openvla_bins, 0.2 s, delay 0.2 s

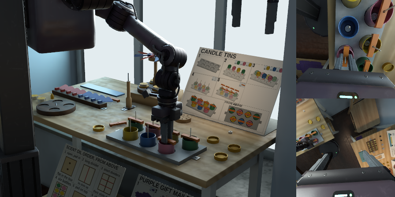R 255 -180 1105, 0 95 31, 48 27 -83, 110. L 64 135 1538, 0 95 31, 66 -23 72, 16. Base. Camera 665, 0 -95 -31

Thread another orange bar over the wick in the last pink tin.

128 128 128 128 128 128 255 128 128 128 128 128 128 71 128 128 128
